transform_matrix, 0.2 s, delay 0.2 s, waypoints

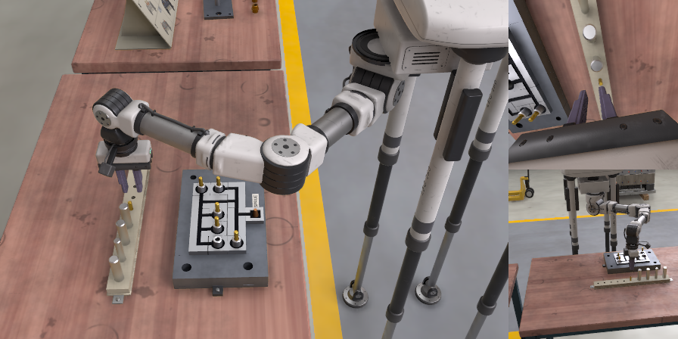R 804 111 958, -1 0 -100, 100 -5 -1, 22. Base. Camera 582 1038 1895, -4 -71 -70, -100 7 -1
matrix: 0.045 0.999 -0.008 0.804 0.999 -0.045 -0.003 0.111 -0.003 -0.007 -1.000 0.958; gripper: 0.022
base: 0.000 0.000 0.000

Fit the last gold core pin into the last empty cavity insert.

matrix: 0.047 0.999 -0.001 0.820 0.999 -0.047 0.004 0.103 0.004 -0.001 -1.000 0.923
